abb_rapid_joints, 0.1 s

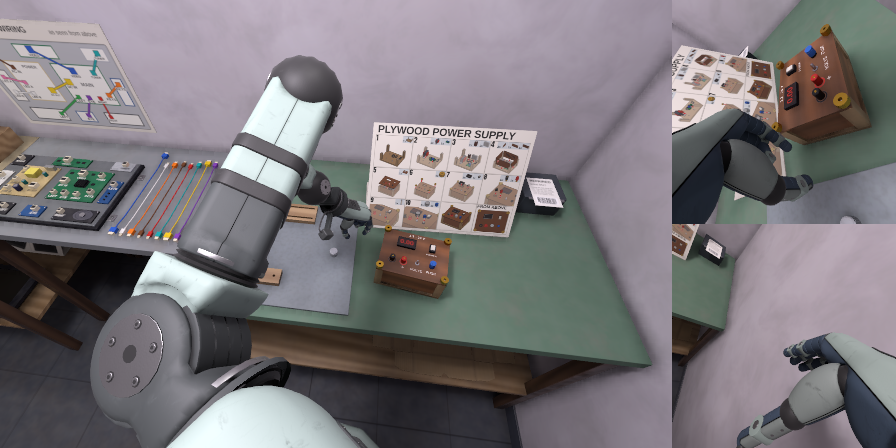R joints 166 -1 -85 100 -79 -37 -11, 331 -453 550, 0 0 -100, 100 0 0, 81, tips 13 -10 103, 18 89 104, 3 90 105, -11 90 102. L joints 114 18 -30 99 -50 9 -52, 482 336 127, 0 0 -100, -86 50 0, 19, tips 12 -17 104, 13 -62 106, 5 -36 62, -9 -34 55. Torso joints 837. Base. Head 43 52. Camera 108 52 763, 45 42 -79, 69 -73 0
T_ROB_R: MoveAbsJ [165.7,-1.3,-85.3,99.8,-78.8,-37.4,-10.6], vmax, fine, tool0;
T_ROB_R: g_MoveTo 80.6;
T_ROB_R: Set_thumb [12.5,-10.3,103.3];
T_ROB_R: Set_index [17.8,89.0,104.3];
T_ROB_R: Set_middle [3.3,89.6,105.3];
T_ROB_R: Set_ring [-10.5,89.9,102.2];
T_ROB_L: MoveAbsJ [114.2,18.1,-29.8,99.2,-49.9,8.5,-51.8], vmax, fine, tool0;
T_ROB_L: g_MoveTo 19.3;
T_ROB_L: Set_thumb [12.4,-17.1,104.4];
T_ROB_L: Set_index [12.9,-61.5,105.6];
T_ROB_L: Set_middle [5.2,-36.4,62.1];
T_ROB_L: Set_ring [-8.7,-34.1,55.3];
Set_torso [836.8];
Set_base [0.0,0.0,0.0];
Set_head [43.3,51.9];

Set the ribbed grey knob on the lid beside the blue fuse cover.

T_ROB_R: MoveAbsJ [165.6,-1.2,-85.2,99.7,-78.7,-37.3,-10.6], vmax, fine, tool0;
T_ROB_L: MoveAbsJ [114.6,23.7,-33.5,99.3,-51.3,8.6,-52.7], vmax, fine, tool0;
T_ROB_L: g_MoveTo 19.0;
T_ROB_L: Set_thumb [13.1,-17.3,104.3];
T_ROB_L: Set_index [12.8,-60.9,104.8];
T_ROB_L: Set_middle [4.8,-36.7,61.8];
T_ROB_L: Set_ring [-8.7,-34.1,55.1];
Set_base [0.0,-0.1,0.0];
